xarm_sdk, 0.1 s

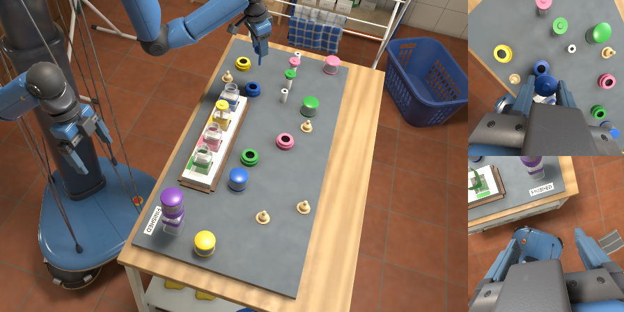R 375 -54 1081, 28 16 -95, 48 -88 0, 94. L 272 572 1056, 7 22 -97, 97 -23 2, 38. Base. Camera 1055 -232 1950, -44 42 -80, 62 78 7
right.set_servo_cartesian([375.2, -54.2, 1081.4, -179.9, -18.9, 28.5])
right.set_gripper_position(850)
left.set_servo_cartesian([272.2, 571.9, 1055.8, 179.0, -13.3, 77.0])
left.set_gripper_position(345)
base.move(0.0, 0.0, 0.0)

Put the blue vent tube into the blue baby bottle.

right.set_servo_cartesian([375.2, -54.4, 1081.6, -179.9, -18.9, 28.5])
left.set_servo_cartesian([277.3, 517.3, 1059.4, 178.1, -14.9, 72.7])
left.set_gripper_position(299)
base.move(-0.1, 0.1, 0.0)
